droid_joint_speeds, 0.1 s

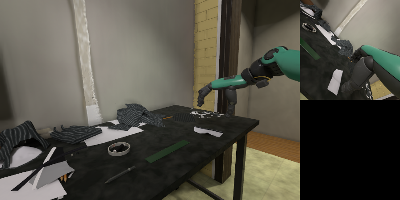R joints 39 -15 119 38 -60 -60, 507 -177 873, 36 -15 -92, 92 21 33, 100, tips 21 -2 153, 30 118 155, 6 118 154. Camera 194 430 1036, 76 -62 -18, -64 -77 -4

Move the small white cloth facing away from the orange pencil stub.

done
